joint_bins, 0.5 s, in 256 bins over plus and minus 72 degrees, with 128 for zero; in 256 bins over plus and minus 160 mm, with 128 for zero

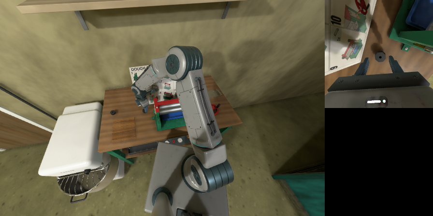R joints -30 46 25 101 -30 39 -66, 414 390 52, 2 1 -100, -68 -74 -2, 58. Torso joints 586. Base. Head 11 56. Camera -7 164 734, 54 11 -83, 20 -98 0

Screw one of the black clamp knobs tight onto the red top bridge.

128 129 128 128 128 127 128 135 128 128 128 128 128 128
